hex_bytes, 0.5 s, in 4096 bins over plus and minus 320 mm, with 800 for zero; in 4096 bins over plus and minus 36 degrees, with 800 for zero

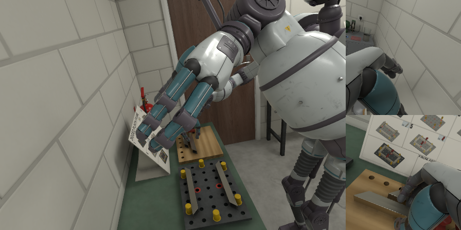R -12 682 1037, 2 97 -25, -100 0 -6, 33, tips 21 31 153, 34 84 155, 9 85 154. L -52 134 295, -81 59 -1, 3 5 100, 119, tips 21 14 152, 30 -130 154, 6 -130 154. Base. Camera 1596, -9 44 89, 98 19 0

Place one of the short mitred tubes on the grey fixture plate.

81778C80775780AA23B96800800800800800800800800800800800800800800800000800800800800800800800800800800800800
